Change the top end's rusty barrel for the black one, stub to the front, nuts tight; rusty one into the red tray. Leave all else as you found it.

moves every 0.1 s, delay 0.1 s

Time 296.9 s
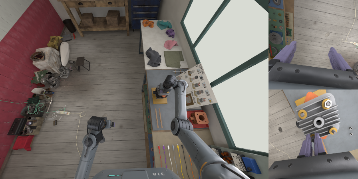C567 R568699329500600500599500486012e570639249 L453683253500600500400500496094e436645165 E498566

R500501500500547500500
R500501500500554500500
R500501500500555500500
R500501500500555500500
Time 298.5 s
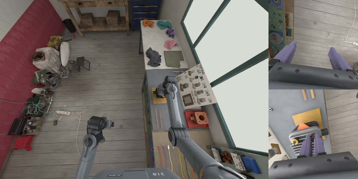C567 R568699328500600500401500513012e567645238 L453683253500600500400500496094e436645165 E498566

R500501500500554500500
R500501500500554500500
R500501500500554500500
R500501500500554500500
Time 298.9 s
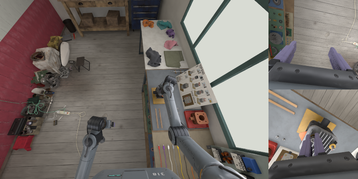C567 R568699328500600500442500581012e567645240 L453683253500600500400500496094e436645165 E498566

R500501500500554500500
R500501500500554500500e495493515
R500501500500554500500
R500501500500554500500
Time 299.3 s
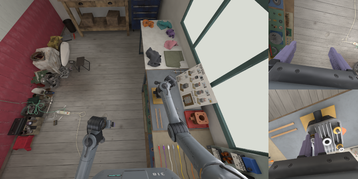C567 R568699328500600500520500598012e566642244 L453683253500600500400500496094e436645165 E498566

R500501500500554500500e493493511
R500501500500554500500e496497505
R500501500500554500500e498500500
R500501500500554500500e500501499
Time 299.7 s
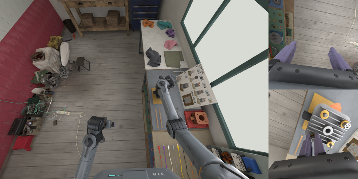C567 R568699329500600500586500552012e564640249 L453683253500600500400500496094e436645165 E498566

R500501500500555500500e499500500
R500501500500555500500e498499501
R500501500500551500500e498498502
R500501500500532500500
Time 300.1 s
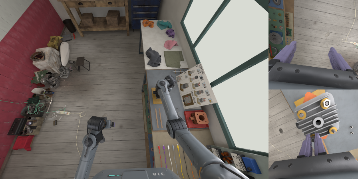C567 R568699329500600500597500474013e564640249 L453683253500600500400500496094e436645165 E498566

R500501500500512500500
hold
hold
R499501499500500500513
hold
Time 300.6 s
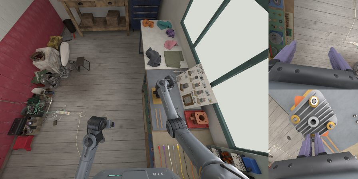C567 R568699329500600500590500456013e563639250 L453683253500600500400500496094e436645165 E498566

hold
hold
hold
hold
hold
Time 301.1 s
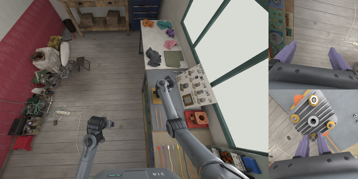C567 R568699328500600500590500456026e563639250 L453683253500600500400500496094e436645165 E498566

hold
R501490501500490500500
R503481499500478500500
R512481492500468500500
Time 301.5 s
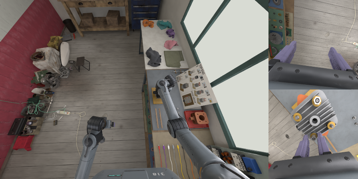C567 R568696329500600500594500466026e565639249 L453683253500600500400500496094e436645165 E498566

R521487484500461501500
R531493476500455501500
R538497471500450500500
R540500469500448500500
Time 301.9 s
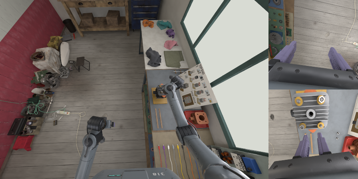C567 R579691321500600500596500527026e578643241 L453683253500600500400500496094e436645165 E498566

R539501470500448500500
R538505472500448500500
R535511473500448500500
R531518475500448500500
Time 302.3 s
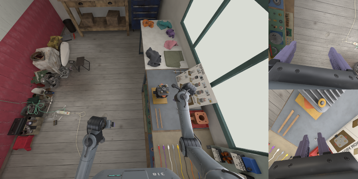C567 R596693308500600500548500588026e582648225 L453683253500600500400500496094e436645165 E498566

R529524478500448500500
R526531481500448500500
R522537483500448500500
R519542484500448499500
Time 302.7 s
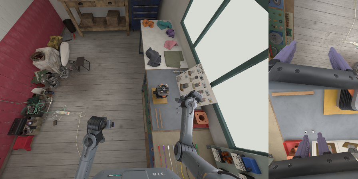C567 R608705299499600500471500596026e575651217 L453683253500600500400500496094e436645165 E498566

R519544485501448499500
R519545486500448500500
R518545486500449500500
R517542488501452500500e522498497
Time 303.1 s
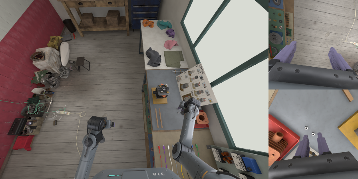C567 R617724292500600499411500546026e572651216 L453683253500600500400500496094e436645165 E498566

R514539488501458500500e526497498
R510530492501473500500
R504520497500489500500
R501510500500497500500
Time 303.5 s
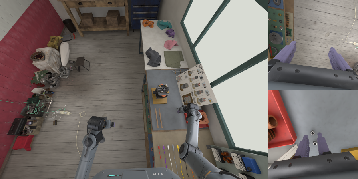C567 R622740288500600500400500496026e581650215 L453683253500600500400500496094e436645165 E498566

hold
R500500500
hold
R499501500
R500506500
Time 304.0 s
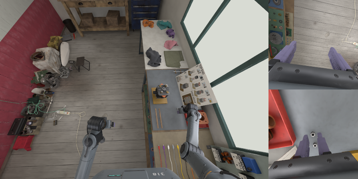C567 R622741288500600500400500495026e583650216 L453683253500600500400500496094e436645165 E498566

R500512501
R501514501
R501513500
R500511500
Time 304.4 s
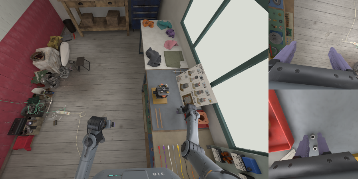C567 R622746288500600500400500495026e584649218 L453683253500600500400500496094e436645165 E498566

R500508500
R500504500
hold
hold
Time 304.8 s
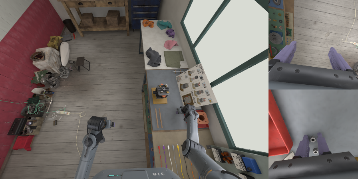C567 R622749288500600500400500495026e585649220 L453683253500600500400500496094e436645165 E498566

R500500500500501500474
hold
R500500500500500500500
hold
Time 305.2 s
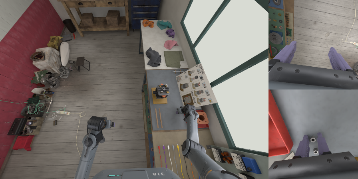C567 R622749288500600500400500496026e585649220 L453683253500600500400500496094e436645165 E498566

hold
hold
hold
hold
R499489501500491500500
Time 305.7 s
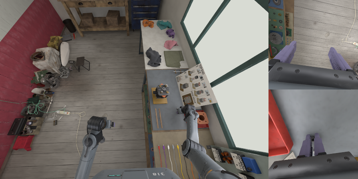C567 R622749288500600500400500496012e585649220 L453683253500600500400500496094e436645165 E498566

R497476503500480500500
R493461507500467500500
R489449512500457500500
R486443516500451501500
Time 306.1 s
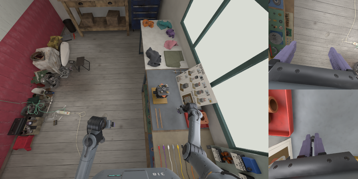C567 R620736291500600500409500459012e585649216 L453683253500600500400500496094e436645165 E498566

R485442517499449501500
R485441517499448501500
R484442518500448501500
R481449522500448500500e460493544
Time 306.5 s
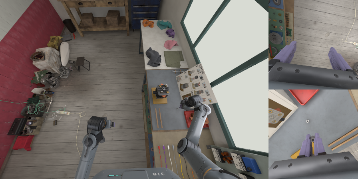C567 R614710297500600500463500407012e580650221 L453683253500600500400500496094e436645165 E498566

R476457526499447500500e465490536
R470467531499447500500e477490529
R466476537500447500500e488490525
R462487542500448500500e499490523
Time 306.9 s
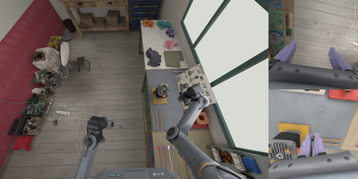C567 R602693310500600500541500409012e565646237 L453683253500600500400500496094e436645165 E498566

R458495545500448500500e508488524
R457499546501449500500e513484528
R457500546501449501500e517480532
R458500545500451501500e520474535
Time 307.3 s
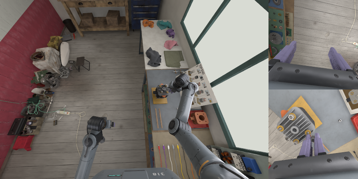C567 R584691329501600500594499465012e568640248 L453683253500600500400500496094e436645165 E498566

R461500542501455501500e520469537
R471501532501465501500e515472530
R481503520500476501500e510478522
R490507510501488501500e507487512
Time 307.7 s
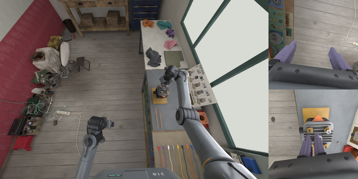C567 R569692344501600499597499525012e575628263 L453683253500600500400500496094e436645165 E498566

R497509503501496501500e505496503
R500507500e503500500
Re501500500
R500500501500500500500
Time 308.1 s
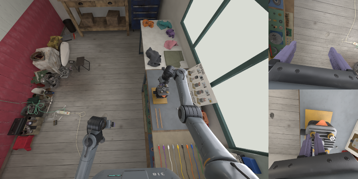C567 R567695346500600500595500532012e578625266 L453683253500600500400500496094e436645165 E498566

hold
hold
R500503499
R500505498
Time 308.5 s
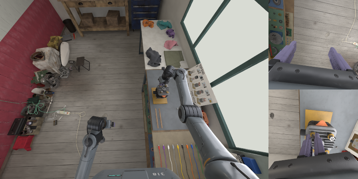C567 R567695346500600500595500532012e578625266 L453683253500600500400500496094e436645165 E498566

R500506498
R500506500
R500506501
R500505500
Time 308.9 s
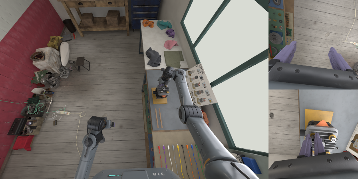C567 R567697345500600500595500532012e578625266 L453683253500600500400500496094e436645165 E498566

R500503500
hold
hold
R500501500500523500500
R500501500500546500500e489514488
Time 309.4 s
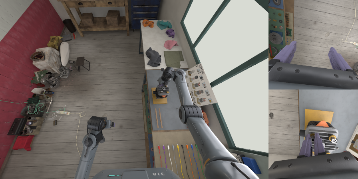C567 R567698345500600500595500532012e578625266 L453683253500600500400500496094e436645165 E498566

R500501500500554500500
R500501500500555500500
R500501500500556500500
R500501500500556500500
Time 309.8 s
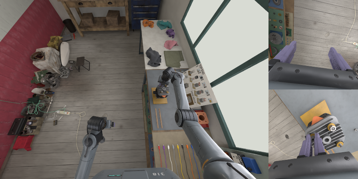C567 R567698345500600500591500459012e574631261 L453683253500600500400500496094e436645165 E498566

R500501500500556500500
R500501500500556500500
R500501500500556500500
R500501500500555500500
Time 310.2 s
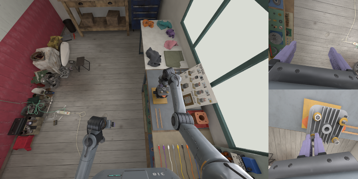C567 R567698345500600500530500405012e570634257 L453683253500600500400500496094e436645165 E498566

R500501500500555500500
R500501500500556500500
R500501500500556500500
R500501499500555500500
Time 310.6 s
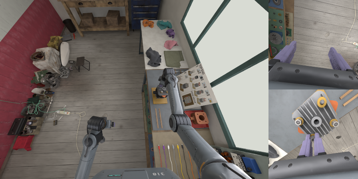C567 R567698346500600500449500414012e567636255 L453683253500600500400500496094e436645165 E498566

R500501499500554500500
R500501499500554500500
R500501499500555500500e490493509
R500501499500555500500
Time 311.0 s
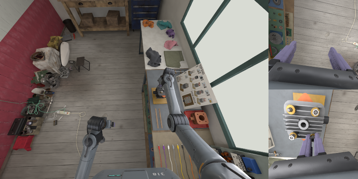C567 R567698346500600500402500480012e564635256 L453683253500600500400500496094e436645165 E498566

R500501499499554500500
R500501499499554500500
R500501499500554500500
R500501499500554500500
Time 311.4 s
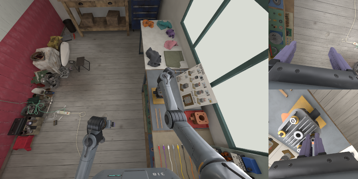C567 R567698346500600500419500559012e559631261 L453683253500600500400500496094e436645165 E498566

R500501499500554500500
R500501499500555500500
R500501499499554500500
R500501499500554500500
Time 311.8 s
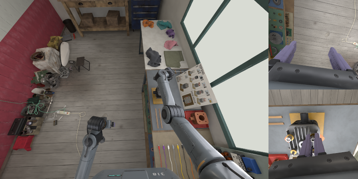C567 R567698345500600500490500599012e554624267 L453683253500600500400500496094e436645165 E498566

R500501499500554500500
R500501499500554501500
R500501499500555500500
R500501499500555500500
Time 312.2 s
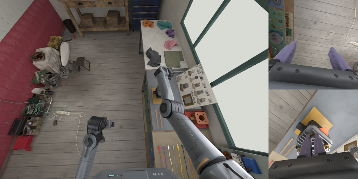C567 R567699345500600500566500575012e551618271 L453683253500600500400500496094e436645165 E498566

R500501499500554500500
R500501499500551500510
R500501499500534500500
R500501499500516500500
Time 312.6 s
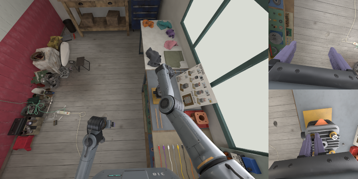C567 R567699345500600500600500503012e549613274 L453683253500600500400500496094e436645165 E498566

hold
R500499502500501500500
hold
hold
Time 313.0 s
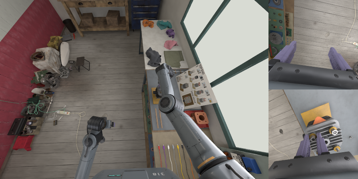C567 R567699345500600500599500488022e549612275 L453683253500600500400500496094e436645165 E498566

hold
hold
R500500500500477500500
R500500500500454500500e502511494
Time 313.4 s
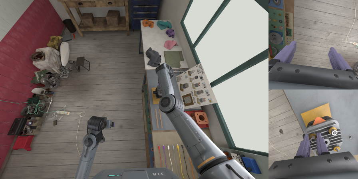C567 R567699345500600500600500493022e550612275 L453683253500600500400500496094e436645165 E498566

R500500500500446500500
R500501499500445501500
R500500500500445501500
R500500500500446500500
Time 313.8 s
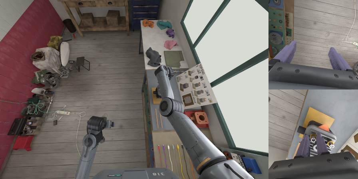C567 R567699345500600500573500568022e551616272 L453683253500600500400500496094e436645165 E498566

R500501500500446500500
R500500500500445500500e508516488
R500500500500446500500
R500501499500446501500
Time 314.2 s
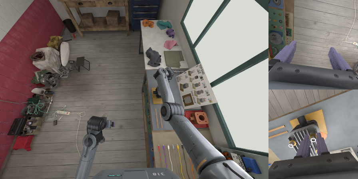C567 R567698345500600500499500600022e553622268 L453683253500600500400500496094e436645165 E498566

R501501500500446501500
R500500500500446500500
R500500500501446500500
R500500500500446501500
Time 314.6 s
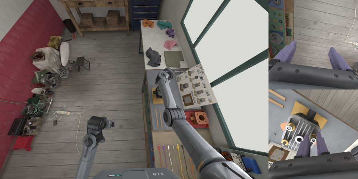C567 R567699345500600500426501567022e558629263 L453683253500600500400500496094e436645165 E498566

R500500500500446501500
R500500501501446501500
R500501500500446500500
R500500500500446500500
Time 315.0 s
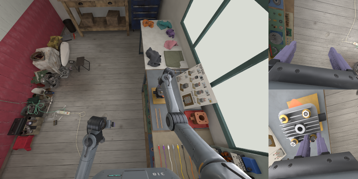C567 R567699345500600500401500490022e562634258 L453683253500600500400500496094e436645165 E498566

R500499500500446501500
R500500500500446501500
R501500501501446501500
R501500500501446500500
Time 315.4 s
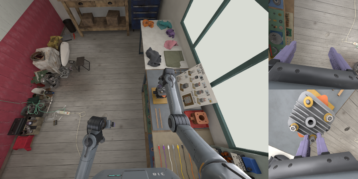C567 R567699345500600499441500420022e566635255 L453683253500600500400500496094e436645165 E498566

R500501499500446500500
R499501500500446501500
R500499501500446501500
R501499500500446500500
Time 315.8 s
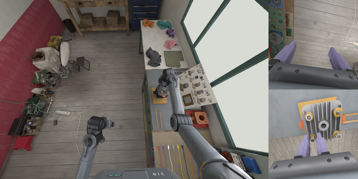C567 R567699345500600500519500402022e569635256 L453683253500600500400500496094e436645165 E498566

R500500500500446500500
R499500500500446501500e507493507
R500500501500446501500
R500500500500449500478
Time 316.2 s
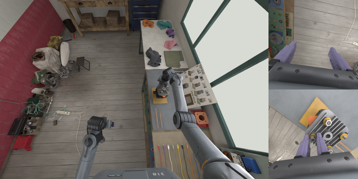C567 R567699345500600500585500448022e572632259 L453683253500600500400500496094e436645165 E498566

R500500500500466500500
R500500500500485501500
R500500500500495501500
hold
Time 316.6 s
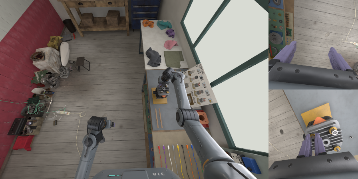C567 R567699345500600500599500489013e576629262 L453683253500600500400500496094e436645165 E498566

hold
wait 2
R500500500500524500500
R500500500500547500500
R500500500499554500500
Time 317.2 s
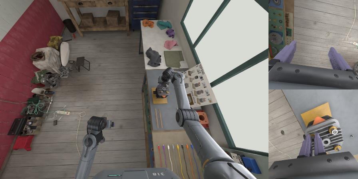C567 R567699345500600500597500475012e575630261 L453683253500600500400500496094e436645165 E498566

R501500500499555500500
R501500500500555500500
R501500500500554500500
R501500500500554500500
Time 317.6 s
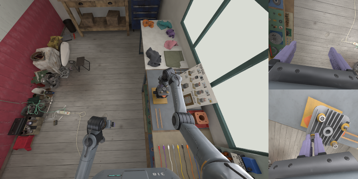C567 R567699345500600500547500412012e571634257 L453683253500600500400500496094e436645165 E498566

R501500499500555500500
R501500499499555500500
R501500499499554500500
R501500499499554500500
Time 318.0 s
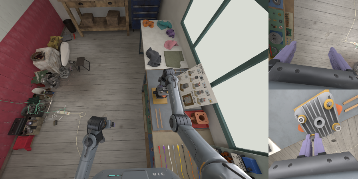C567 R567699346500600500466500406012e568636255 L453683253500600500400500496094e436645165 E498566

R501500498499555500500
R501500498499555500500
R501500498499554500500e490495507
R500500498499554500500
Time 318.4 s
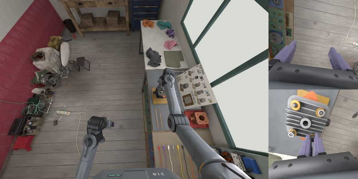C567 R567699346500600500407500463012e565635256 L453683253500600500400500496094e436645165 E498566

R500500498499555500500
R500500498499555500500
R500500498499554501500
R500500498500554501500
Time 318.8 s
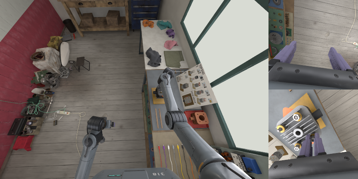C567 R567699346500600500410500544012e560632260 L453683253500600500400500496094e436645165 E498566

R499500498500554500500
R499500498499554500500
R499500499499555500500
R499500499499555500500
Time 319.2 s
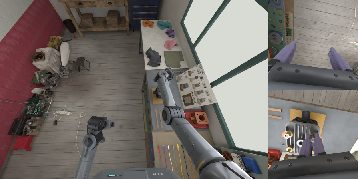C567 R568699346500600500472500596012e555626265 L453683253500600500400500496094e436645165 E498566

R499500499500554501500
R499500499500554501500
R499500499500554500500
R499500500500555500500
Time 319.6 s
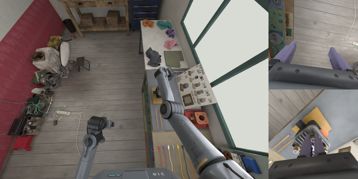C567 R568699345500600500552500585012e551619270 L453683253500600500400500496094e436645165 E498566

R499500500500555500500
R499500500500555500500
R500500500500551500510
R500500500500534500500
